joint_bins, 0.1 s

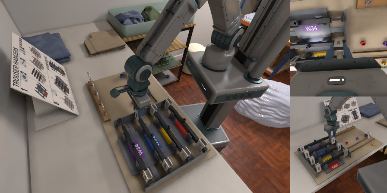R joints -30 38 -4 98 4 43 7, 535 244 112, 0 0 -100, 30 -96 0, 29. Torso joints 521. Base. Camera 602 630 647, -16 -64 -75, -98 20 4

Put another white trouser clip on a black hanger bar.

128 130 128 128 128 126 128 43 128 128 128 128
